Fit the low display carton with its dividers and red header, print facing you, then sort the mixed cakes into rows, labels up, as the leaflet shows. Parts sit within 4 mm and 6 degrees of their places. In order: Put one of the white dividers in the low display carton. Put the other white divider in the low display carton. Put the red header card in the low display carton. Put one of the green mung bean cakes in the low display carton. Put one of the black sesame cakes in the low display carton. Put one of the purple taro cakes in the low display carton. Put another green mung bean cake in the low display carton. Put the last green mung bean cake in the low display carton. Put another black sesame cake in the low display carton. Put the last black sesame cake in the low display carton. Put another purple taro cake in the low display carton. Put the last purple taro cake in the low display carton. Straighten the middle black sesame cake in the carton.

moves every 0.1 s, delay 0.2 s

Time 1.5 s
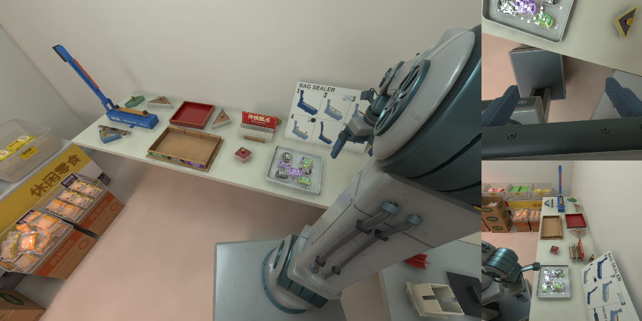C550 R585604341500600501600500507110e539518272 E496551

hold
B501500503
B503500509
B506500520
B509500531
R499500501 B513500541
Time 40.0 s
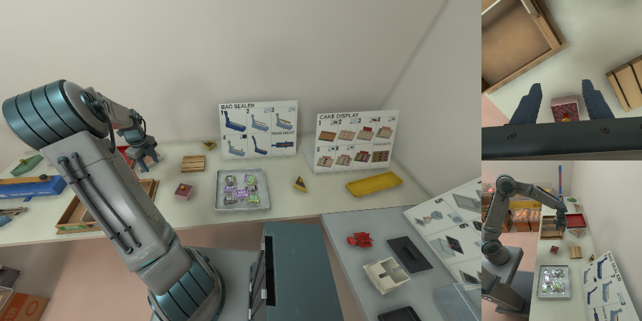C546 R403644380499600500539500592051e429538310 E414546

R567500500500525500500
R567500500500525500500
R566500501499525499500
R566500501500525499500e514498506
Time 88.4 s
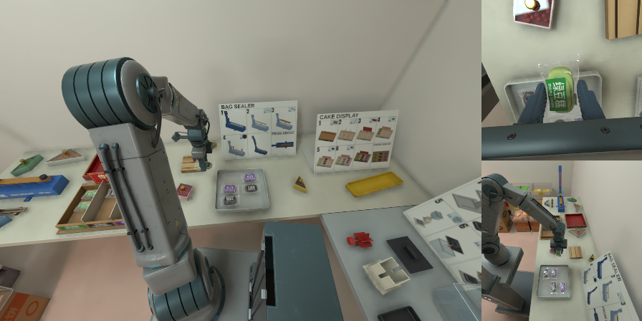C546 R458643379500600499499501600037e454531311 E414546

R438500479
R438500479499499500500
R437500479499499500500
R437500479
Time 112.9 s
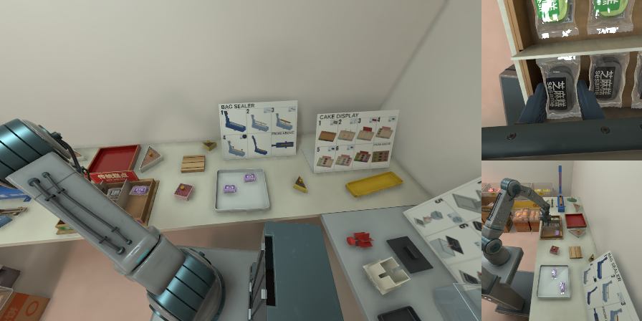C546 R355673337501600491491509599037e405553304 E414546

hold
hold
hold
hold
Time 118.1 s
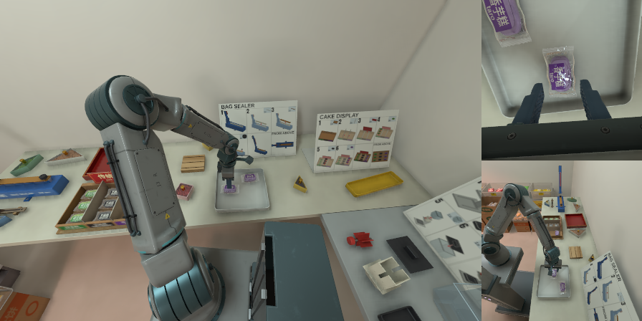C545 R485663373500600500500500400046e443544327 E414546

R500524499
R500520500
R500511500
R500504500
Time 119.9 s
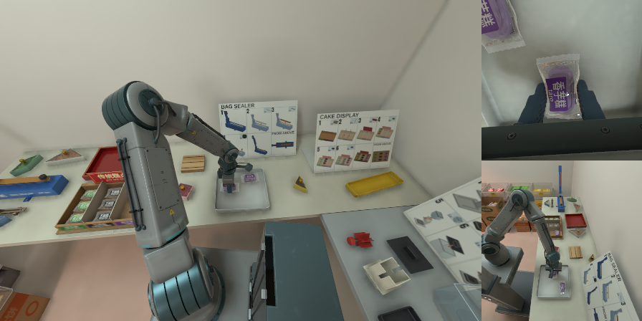C546 R485672373500600500500500400037e444548331 E414546

R482444497499485499500
R471459495499476499500
R464476494499469500500
R460490494500466500500
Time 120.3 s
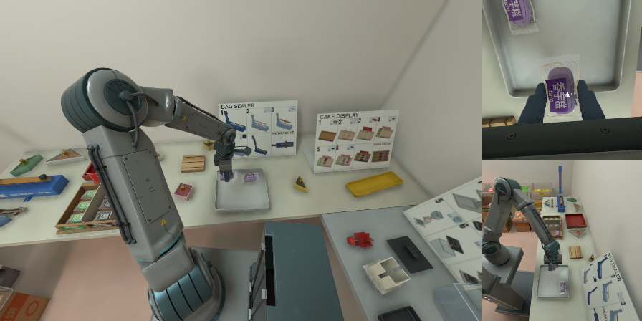C546 R482649372500600501510501400037e442536316 E414546

R459496494500465500500
R459499493499465500500
R459500493499465500500
R459500494500465501500
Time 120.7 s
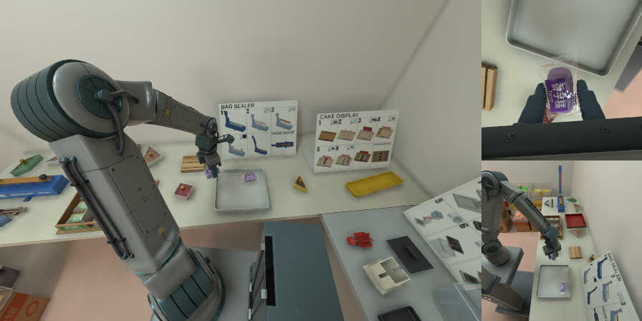C546 R467643370500600501552500415037e442530304 E414546

R459500494500465501500
R460500493499465501500
R460500493499465500500
R459500493500465500500
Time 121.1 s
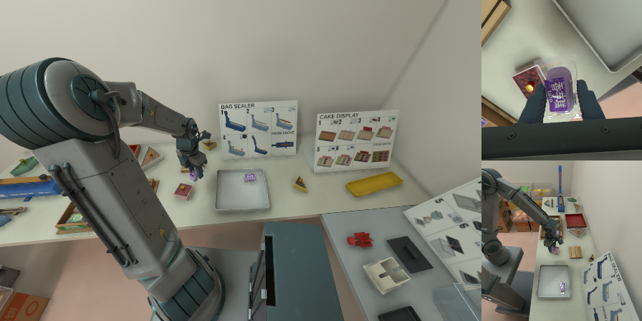C546 R450643367500600501586500450037e442528299 E414546

R459500494500465500500
R460500494500466500500
R459500494500466501500
R459500493500465501500
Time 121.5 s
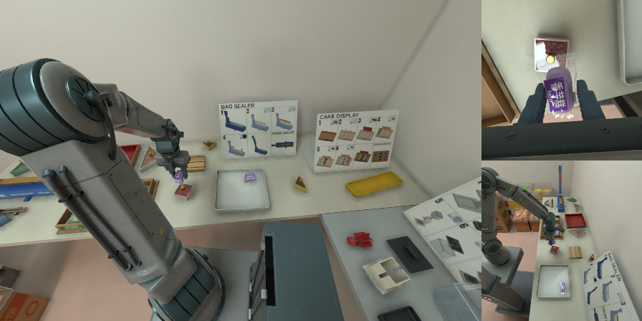C546 R434643364500600500600500497037e441528297 E414546

R460500493500465500500
R460500493499465500500
R459500493499466500500
R460500493500466500500
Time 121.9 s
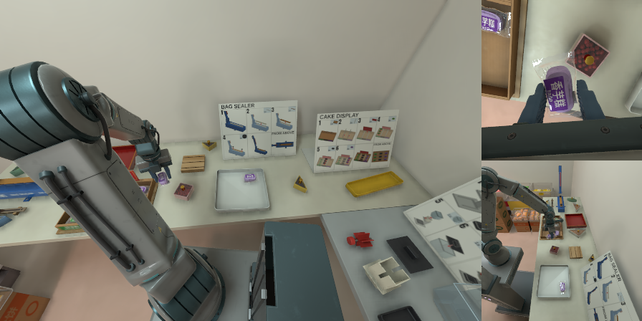C546 R417643361500600501590500544037e438529296 E414546

R460500493500465500500
R460500493500465501500
R460502494500465501500
R460508494500466500500
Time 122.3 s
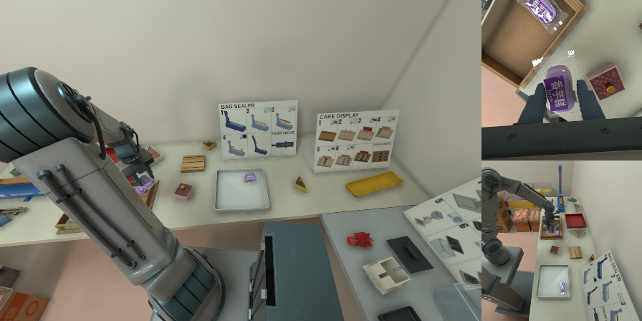C546 R403643358500600500563500578037e434531297 E414546

R462516494500468500500
R471530495500476500500
R482539497500485501500
R492537498500493501500
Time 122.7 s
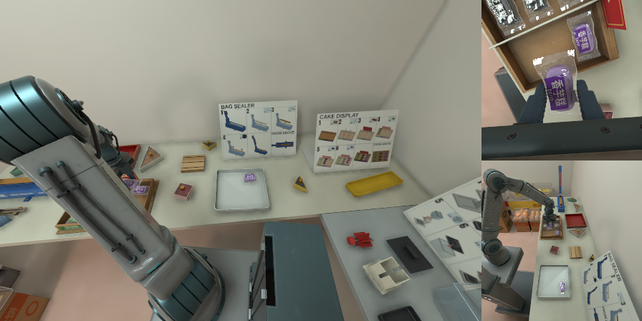C546 R385646355500600500514500599037e428534300 E414546

R498528500
R501515500500500500500
R501506500
hold
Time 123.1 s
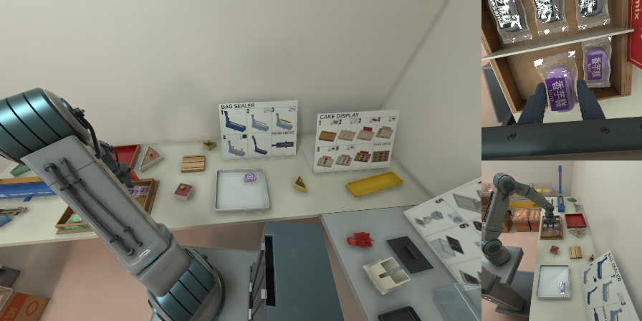C546 R380660354500600500500500600037e421541306 E414546

hold
R500511500500498500500
R500523500500497500500
R501531500500496500500
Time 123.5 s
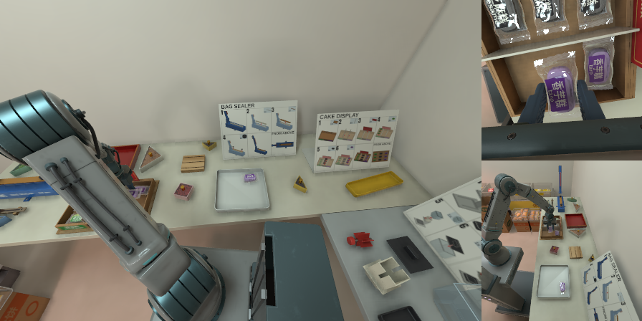C546 R380661354500600500500500600037e420541306 E414546

R501530500500497500500
R500525499
R499519500
R500510500
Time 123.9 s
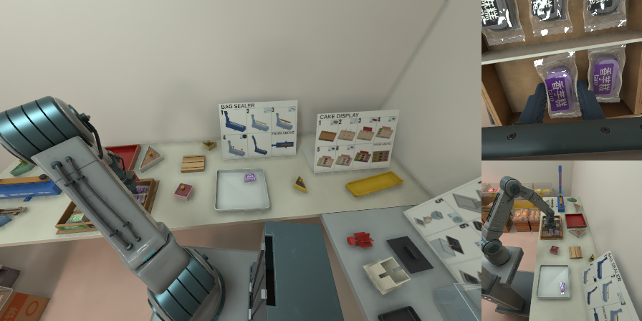C546 R381670355500600500496500600037e417546311 E414546

hold
hold
hold
R500500500500500500509
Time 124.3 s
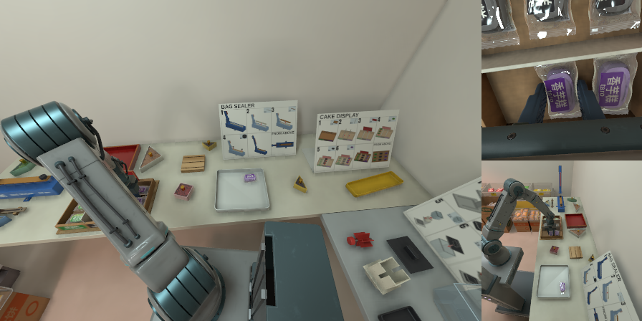C546 R380677355500600500495500600037e415549313 E414546

hold
hold
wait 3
R500486500e502493493
R500471500e508484486
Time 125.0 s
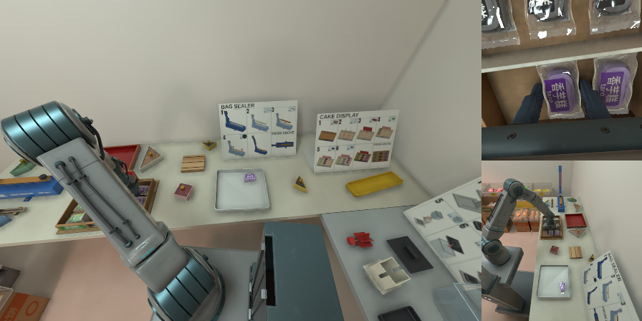C546 R380677354500600500495500600046e415549313 E414546

R500455500
R501447500
R506440503500504500500
R514441504500510500500
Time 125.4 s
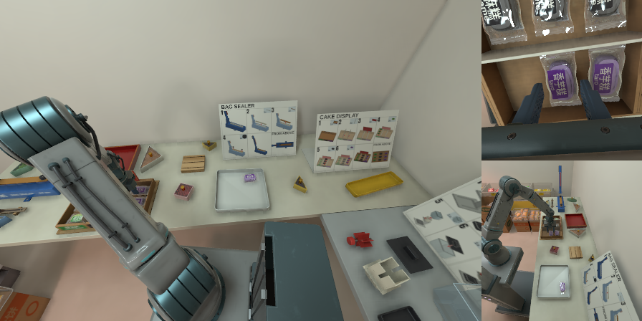C546 R380670354500600500495500600046e418544308 E414546

R532458508500522500500
R549480513500533500500
R560495516500540499500
R562499517500542499500
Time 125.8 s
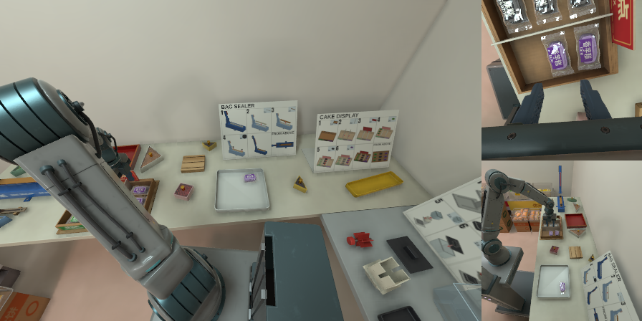C545 R386645356499600501509499600046e429534300 E414546

R562500516500542500500
R562500516500542500500
R562500516500542500500
R561500516500541500500
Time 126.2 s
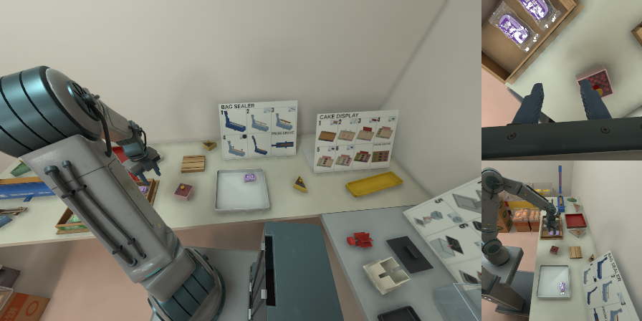C546 R408644362500600500556500583046e436530299 E414546

R561500516500541500500
R561500516500541499500
R561500516500542499500
R561500516500542499500
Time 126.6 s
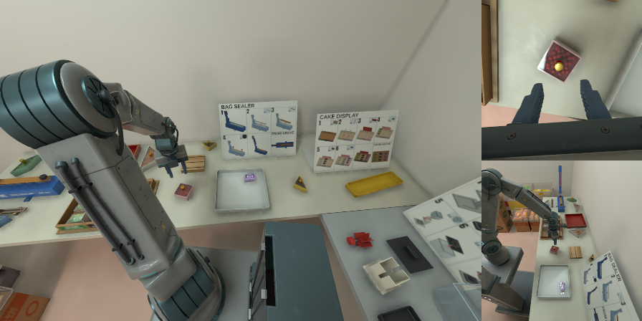C546 R436644370499600500595501531046e442530302 E414546

R561500516500541500500
R561500516500541500500
R561500516501541499500
R561500515500542499500
